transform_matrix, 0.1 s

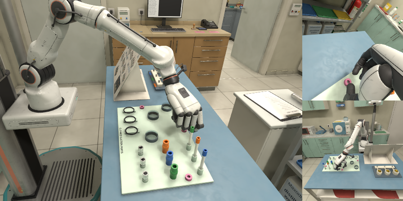R 694 -336 28, -1 0 -100, 51 -86 0, 14, tips 24 41 155, 25 92 156, 9 61 105, -14 57 93, -30 56 85. Base. Camera 440 -939 541, 15 84 -52, 99 -16 4
matrix: 0.862 0.508 -0.006 0.694 0.508 -0.862 -0.004 -0.336 -0.007 0.000 -1.000 0.028; gripper: 0.014; thumb: 0.024 0.041 0.155; index: 0.025 0.092 0.156; middle: 0.009 0.061 0.105; ring: -0.014 0.057 0.093; little: -0.030 0.056 0.085
base: 0.000 0.000 0.000

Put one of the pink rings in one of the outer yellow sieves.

matrix: 0.862 0.507 -0.006 0.693 0.507 -0.862 -0.004 -0.335 -0.007 0.000 -1.000 0.025; thumb: 0.024 0.041 0.154; middle: 0.009 0.062 0.105; ring: -0.014 0.057 0.094
